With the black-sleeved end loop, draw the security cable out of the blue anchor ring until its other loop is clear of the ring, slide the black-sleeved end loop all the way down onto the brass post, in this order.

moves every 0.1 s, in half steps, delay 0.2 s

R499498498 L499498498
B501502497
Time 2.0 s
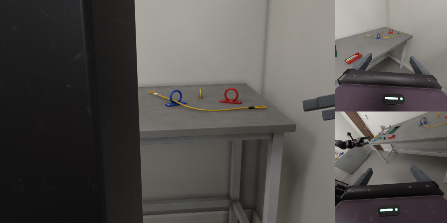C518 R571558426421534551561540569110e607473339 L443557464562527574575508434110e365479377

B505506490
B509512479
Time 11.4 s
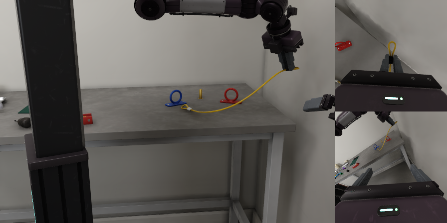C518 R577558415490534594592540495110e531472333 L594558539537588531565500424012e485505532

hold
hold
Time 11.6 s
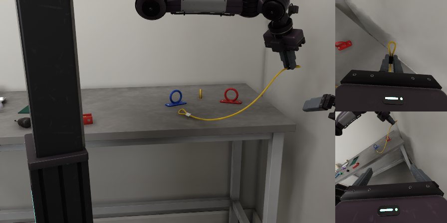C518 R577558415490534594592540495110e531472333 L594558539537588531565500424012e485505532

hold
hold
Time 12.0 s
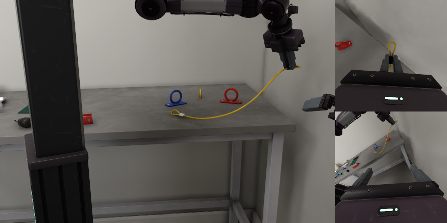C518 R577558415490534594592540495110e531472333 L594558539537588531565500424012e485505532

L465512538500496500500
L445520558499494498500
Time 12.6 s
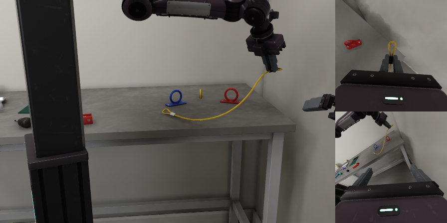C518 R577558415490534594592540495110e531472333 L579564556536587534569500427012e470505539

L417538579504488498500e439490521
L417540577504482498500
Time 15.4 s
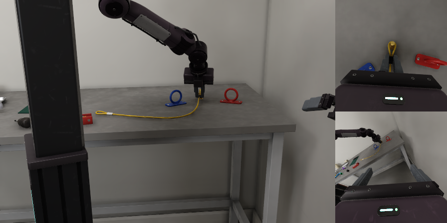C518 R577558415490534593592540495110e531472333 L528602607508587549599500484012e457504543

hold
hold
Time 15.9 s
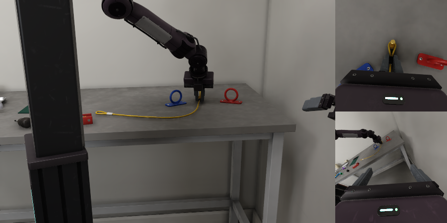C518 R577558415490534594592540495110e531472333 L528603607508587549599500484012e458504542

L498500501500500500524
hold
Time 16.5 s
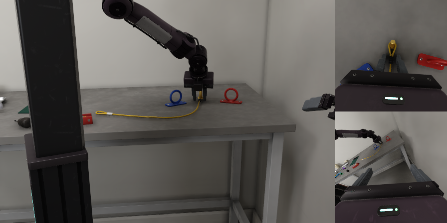C518 R577558415490534594592540495110e531472333 L528603607508587549599500484036e458504542

L497486499
L498464496
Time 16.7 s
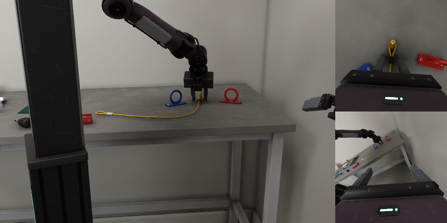C518 R577558415490534594592540495110e531472333 L528603607508587549599500484036e458504542

L497438493500500500511e460496505
L493416485e451496503
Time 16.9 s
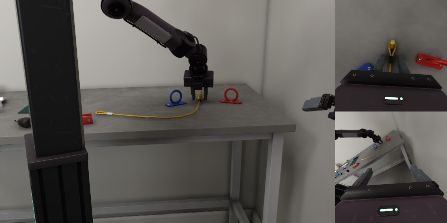C518 R577558415490534594592540495110e531472333 L528598607508587549599500484036e456504543

L492404477500500500535e449494499
L493404466
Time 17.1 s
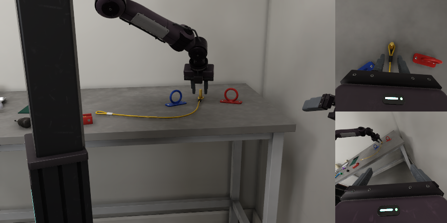C518 R577558415490534594592540495110e531472333 L527590605508587549599500484036e449503543

L493418461500500500540
L492438462500500500537
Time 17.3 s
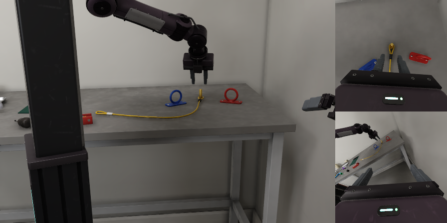C518 R576557415490534594592540495110e531472333 L527580602508587549599500484049e443503543

L494462472
L497484488
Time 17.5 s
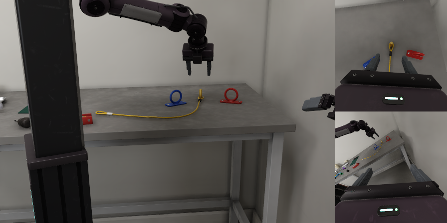C518 R577558415490534594592540495110e531472333 L526571597509586549599500483084e439503541

hold
hold
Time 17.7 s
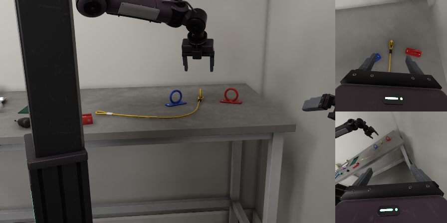C518 R577558415490534594592540495110e531472333 L526570596508587549599500484086e439503540

hold
hold
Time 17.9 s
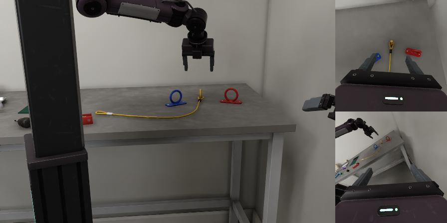C518 R577558415490534594592540495110e531472333 L526570596508587549599500484086e439503540

hold
hold
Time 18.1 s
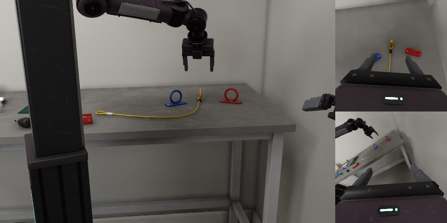C518 R577558415490534594592540495110e531472333 L526570596508587549599500484086e439503540

hold
hold
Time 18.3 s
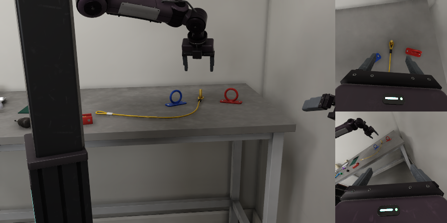C518 R577558415490534594592540495110e531472333 L526570596508587549599500484086e439503540

hold
hold
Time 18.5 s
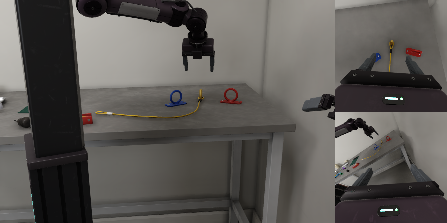C518 R577558415490534594592540495110e531472333 L526570596508587549599500484086e439503540

hold
hold
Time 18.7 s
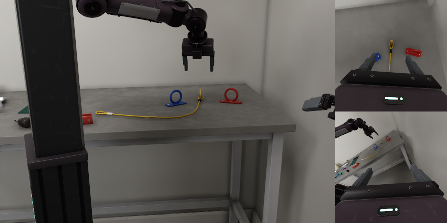C518 R577558415490534594592540495110e531472333 L526570596508587549599500484086e439503540

done
